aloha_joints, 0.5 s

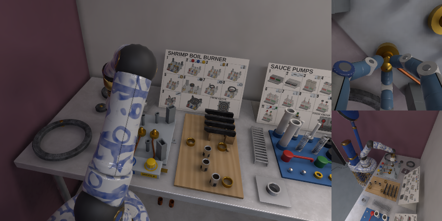R joints 15 34 43 102 -28 55 -166, 501 131 61, 0 -1 -100, -91 -42 0, 11, tips 0 -14 146, 12 6 146, -11 7 146. Torso joints 448. Base. Camera -159 -168 701, 77 11 -62, 18 -98 6
[0.270, 0.591, 0.746, 1.788, -0.490, 0.954, -2.890, 0.08, 0.000, -0.014, 0.146, 0.012, 0.006, 0.146, -0.011, 0.007, 0.146, 0.448, 0.000, 0.000, 0.000]

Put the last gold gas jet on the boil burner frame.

[0.266, 0.597, 0.734, 1.803, -0.498, 0.930, -2.871, 0.00, 0.000, -0.002, 0.140, -0.003, -0.002, 0.136, 0.005, -0.003, 0.137, 0.448, 0.000, 0.000, 0.000]
